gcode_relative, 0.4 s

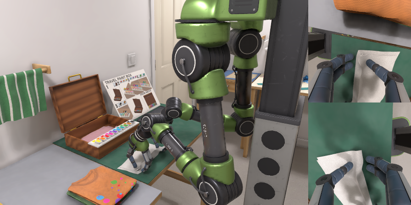R 377 -47 27, 0 0 -100, -100 8 0, 30, tips 0 -24 146, 12 23 147, -12 23 146. L 370 142 27, 0 0 -100, 100 10 0, 30, tips 0 24 146, 12 -23 147, -12 -23 147. Base. Camera -173 839 640, 52 -78 -34, -84 -55 -2

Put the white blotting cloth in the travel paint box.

T1 G91 G1 X0.3 Y-0.1 Z-2.3 A0.0 B0.0 C0.0 S30.5
T2 G91 G1 X0.6 Y-0.4 Z-2.6 A0.0 B0.0 C0.0 S29.7
